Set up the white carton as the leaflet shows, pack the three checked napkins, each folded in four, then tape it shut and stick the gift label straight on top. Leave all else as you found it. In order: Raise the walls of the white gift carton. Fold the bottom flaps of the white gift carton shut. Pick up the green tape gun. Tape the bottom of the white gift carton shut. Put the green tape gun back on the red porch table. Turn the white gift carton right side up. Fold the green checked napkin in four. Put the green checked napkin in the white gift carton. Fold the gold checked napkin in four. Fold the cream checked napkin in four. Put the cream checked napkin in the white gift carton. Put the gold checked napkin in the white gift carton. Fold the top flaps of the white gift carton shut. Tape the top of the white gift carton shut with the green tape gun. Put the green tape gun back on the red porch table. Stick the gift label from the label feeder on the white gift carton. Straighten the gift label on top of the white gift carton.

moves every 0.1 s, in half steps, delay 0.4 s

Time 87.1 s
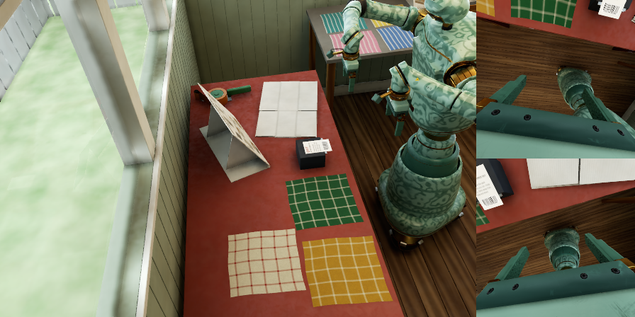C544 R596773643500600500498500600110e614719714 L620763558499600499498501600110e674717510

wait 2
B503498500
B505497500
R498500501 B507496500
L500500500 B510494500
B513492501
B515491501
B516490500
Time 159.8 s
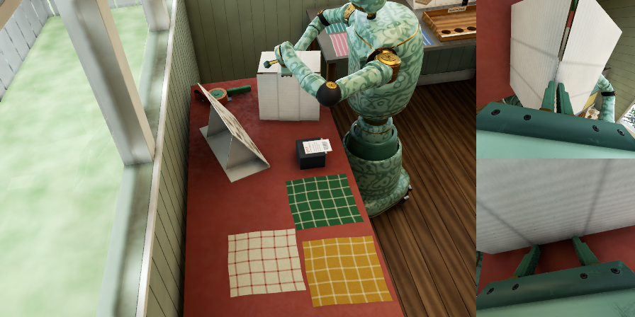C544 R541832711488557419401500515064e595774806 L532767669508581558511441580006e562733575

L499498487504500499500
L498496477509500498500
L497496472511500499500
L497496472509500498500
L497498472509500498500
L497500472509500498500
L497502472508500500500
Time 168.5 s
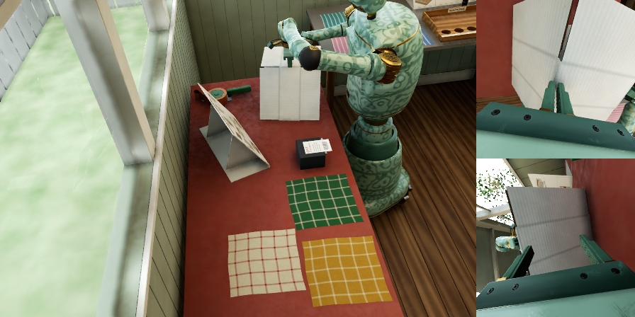C544 R547801752458500409500600500090e640788800 L536776696503598517514483597006e551719616

L502510515
L502506509
L501502502
hold
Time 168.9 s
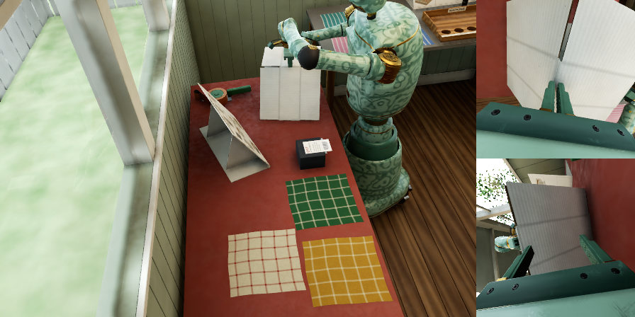C544 R547801752458500409500600500090e640788800 L536779700503598517514483597006e550720620

hold
L500492492
L500486485
L499484483
L499486483
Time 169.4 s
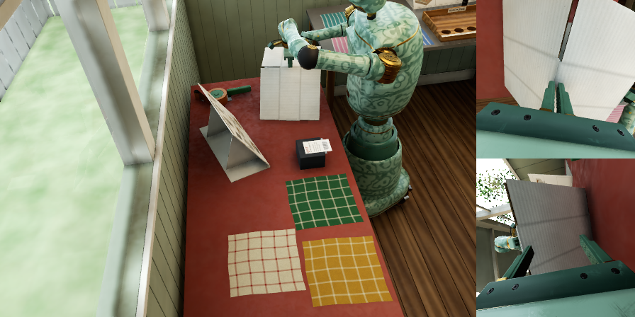C544 R547801752458500409500600500090e640788800 L536780702503598517514483597006e550721622

L499486483
L499486483499500502500
L499486481
L498486479
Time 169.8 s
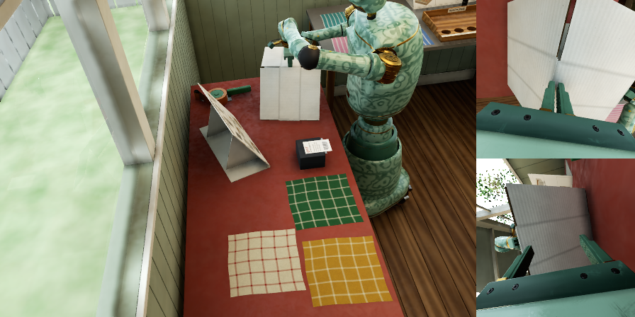C544 R547801752458500409500600500090e640788800 L536777699503598517514482597006e550720619

L498488479
L498488479
L498488479
L498488479
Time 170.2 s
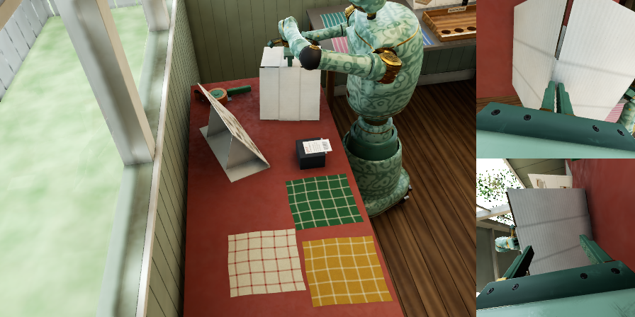C544 R547801752458500409500600500090e640788800 L536774695502598517514483597006e551718615

L498490479
L498490479
L498490479
L498490479
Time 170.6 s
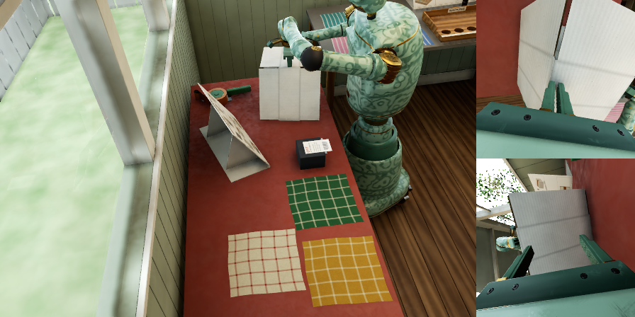C544 R547801752458500409500600500090e640788800 L535772690502598517514483597006e552717611

L498490479
L498490477
L498490477
L498492477
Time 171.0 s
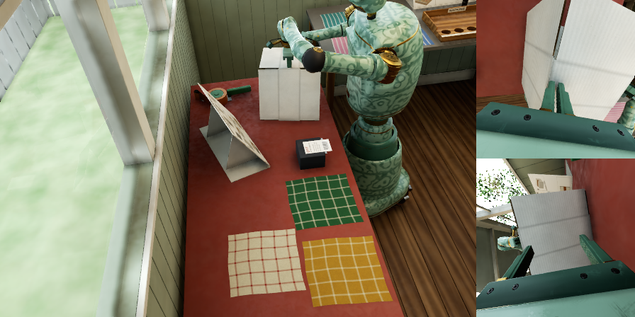C544 R547801752458500409500600500090e640788800 L534770685502598517514483597006e553716607

L498492479
L496492476
L498492477
L498492477
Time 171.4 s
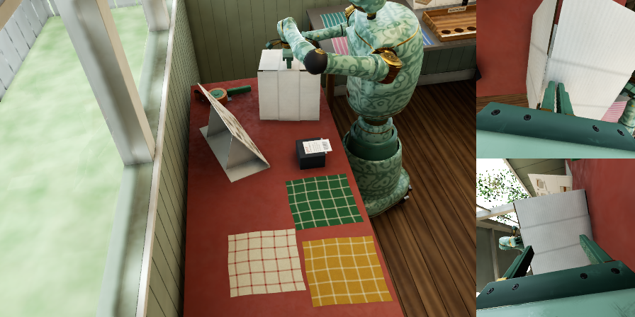C544 R547801752458500409500600500090e640788800 L533767680502598517514483597006e554715602

L498492477
L496494476
L496494476
L498494477
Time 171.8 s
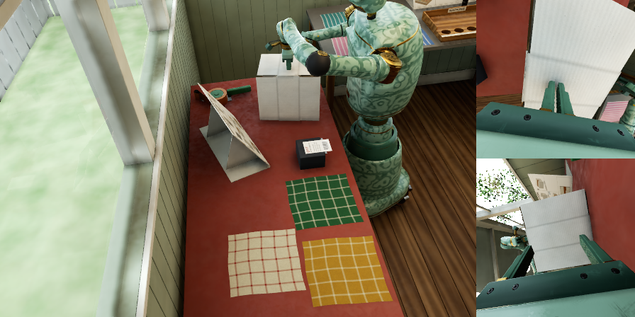C544 R547801752458500409500600500090e640788800 L533766675502598517514483597006e556714598

L498494477
L498494479
L499496487
L501500496
